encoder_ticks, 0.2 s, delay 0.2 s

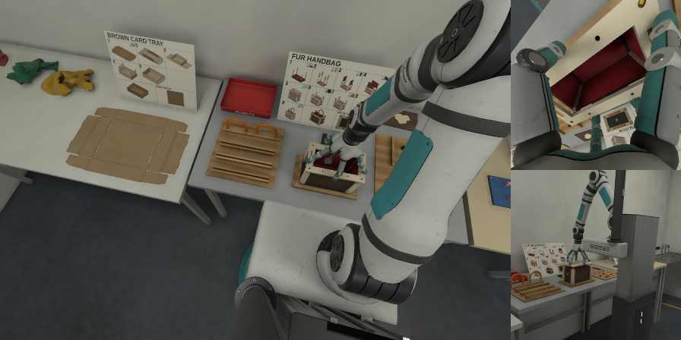R joints 0 29 131 -3 20 2, 441 -6 151, 0 -2 -100, 100 2 0, 130, tips 0 -77 147, 104 -34 137, 42 58 147, -41 57 147, -101 -33 139. Torso joints 874. Base. Camera -1 201 938, 38 9 -92, 24 -97 0
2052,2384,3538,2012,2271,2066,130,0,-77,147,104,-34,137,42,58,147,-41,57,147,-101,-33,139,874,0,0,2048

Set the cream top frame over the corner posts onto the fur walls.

2051,2395,3535,2010,2263,2070,115,0,-61,148,98,-32,141,37,45,148,-37,44,148,-100,-32,139,874,0,0,2048
